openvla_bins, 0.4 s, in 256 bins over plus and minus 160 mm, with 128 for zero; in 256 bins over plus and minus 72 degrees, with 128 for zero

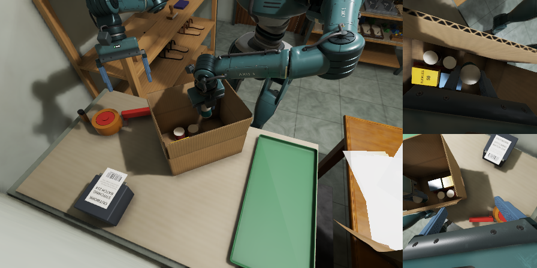R -221 -160 620, 15 84 52, -93 29 -20, 110. L 16 -93 730, 1 39 92, 92 -36 14, 41. Base. Camera 682, -1 -59 -81

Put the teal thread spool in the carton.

128 128 128 128 128 128 254 129 165 179 128 128 128 130 128 128 128
